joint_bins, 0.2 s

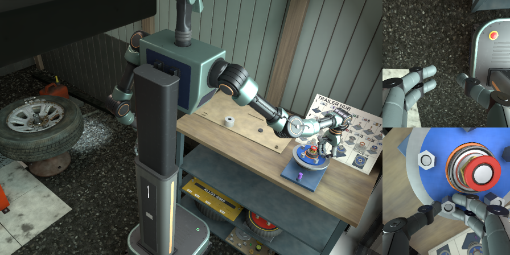R joints 28 43 53 37 -89 -80, 485 -604 977, 0 0 -100, 56 83 0, 13, tips 0 -15 144, 12 17 146, -12 15 145. L joints -32 8 72 0 -41 89, 104 330 659, -2 12 -99, -8 -99 -12, 30, tips 0 24 145, 12 -23 147, -12 -23 147. Torso joints 886. Base. Camera -889 -730 2028, 64 45 -62, 61 -79 6

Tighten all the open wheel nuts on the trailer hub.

128 128 128 128 128 128 0 128 145 116 128 115 120 128 115 121 128 128 128 128 128 128 60 128 128 128 128 128 128 128 128 128 128 128 128 128
